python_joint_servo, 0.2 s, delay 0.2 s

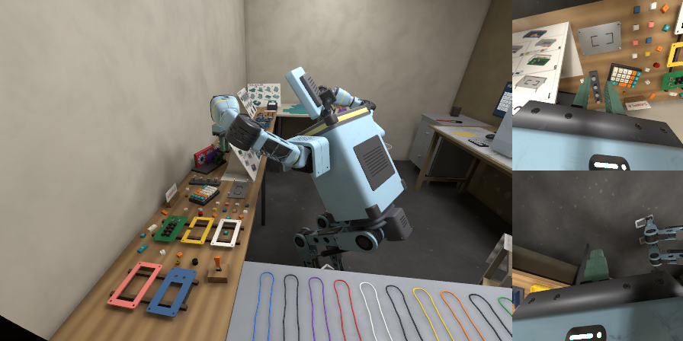R joints 158 71 -98 104 -74 109 138, 461 -412 192, -1 0 -100, -98 22 1, 0. L joints 25 121 28 104 123 -95 44, 436 418 231, -1 0 -100, -30 95 0, 26. Torso joints 248. Base. Camera -435 1009 645, 66 -60 -46, -68 -74 -1
right.servo_j([2.763, 1.231, -1.706, 1.818, -1.289, 1.907, 2.414])
right.gripper.move(0.000)
left.servo_j([0.436, 2.107, 0.484, 1.819, 2.146, -1.664, 0.766])
left.gripper.move(0.026)
torso.move(0.248)
base.move(0.000, 0.000, 0.000)

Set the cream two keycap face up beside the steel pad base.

left.servo_j([0.243, 2.108, 0.398, 1.604, 2.059, -1.510, 0.873])
